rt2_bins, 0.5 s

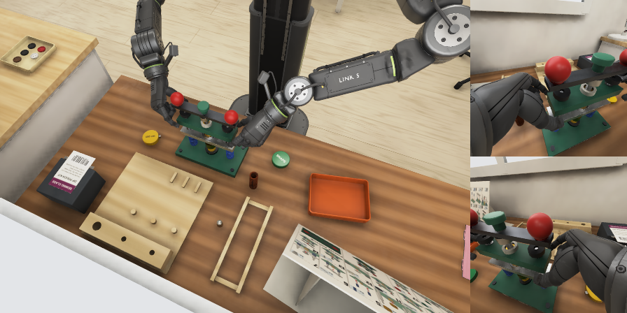R 469 -85 147, 0 68 -73, 100 -1 -1, 35, tips 13 6 104, 13 71 105, 5 36 62, -8 33 53, -18 34 48. L 469 75 147, -1 -66 -75, -100 1 1, 35, tips 13 -6 105, 12 -72 105, 5 -37 62, -8 -34 54, -18 -33 48. Base. Camera 850 268 798, -43 -22 -87, -41 91 -3

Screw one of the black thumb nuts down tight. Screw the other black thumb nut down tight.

0 125 122 141 173 124 97 186 128 134 128 128 120 128 128 128 128 128 128 128 128 128 129 125 133 140 80 123 161 177 128 123 128 129 134 128 128 128 129 128 128 129 129 129 129 128 128 128
